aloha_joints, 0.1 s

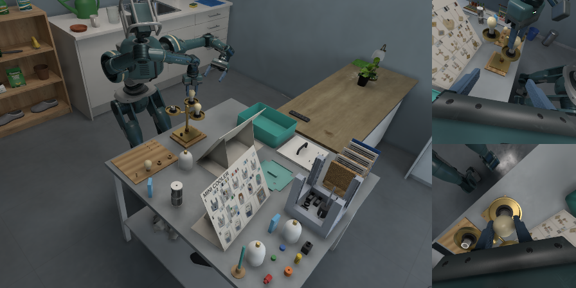R joints 124 -2 -114 86 128 -72 101, 399 71 265, -2 -1 -100, 45 89 -2, 40. L joints 67 87 -59 111 -41 68 -62, 394 263 309, 14 -81 -57, -99 -17 0, 99. Torso joints 367. Base. Camera 1527 -1063 1193, -48 61 -63, 74 67 8
[1.172, 1.510, -1.038, 1.944, -0.718, 1.179, -1.085, 0.90, 2.160, -0.032, -1.988, 1.510, 2.241, -1.259, 1.760, 0.37, 0.367, 0.000, 0.000, 0.000]

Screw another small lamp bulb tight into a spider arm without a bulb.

[1.172, 1.510, -1.038, 1.944, -0.718, 1.179, -1.085, 0.90, 2.159, -0.032, -1.988, 1.509, 2.241, -1.260, 1.761, 0.45, 0.367, 0.000, 0.000, 0.000]
